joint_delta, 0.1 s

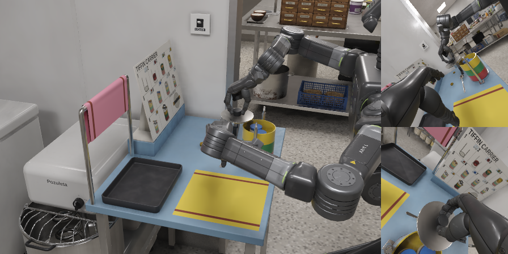R joints 103 27 -91 113 -117 89 -91, 468 -41 1019, -1 0 -100, 100 -5 -1, 23, tips 15 26 124, 24 64 125, 6 64 125, -10 43 56, -22 42 51. L joints 69 71 -62 95 144 -64 -71, 449 249 1029, 9 -49 -86, -15 85 -50, 96, tips 15 12 123, 21 -106 124, 4 -106 125, -13 -107 122, -28 -104 102. Torso joints 282. Base. Camera 234 1314 1642, 26 -85 -45, -96 -29 0

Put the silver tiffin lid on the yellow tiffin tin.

R500509505539502512530485t501517496i499492498m500492497r500499500l500500500 B500500500
